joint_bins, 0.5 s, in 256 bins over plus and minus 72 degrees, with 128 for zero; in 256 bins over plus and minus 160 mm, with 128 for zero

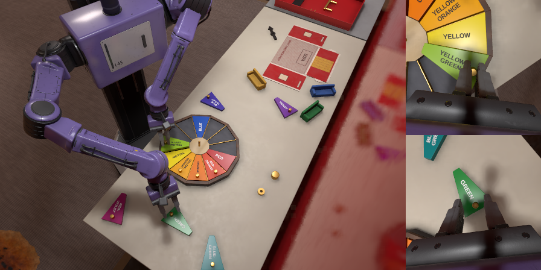R joints 101 31 60 79 62 64 48, 666 -197 74, 43 -8 -90, -17 -99 0, 38. L joints 130 -8 46 112 84 37 78, 416 -57 65, 32 -14 -94, -40 -91 0, 12. Torso joints 712. Base. Camera 979 -298 1029, -43 33 -84, 60 80 0

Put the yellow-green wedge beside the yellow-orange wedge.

128 128 128 128 128 128 128 104 127 127 127 128 126 127 131 0 128 128 128 128
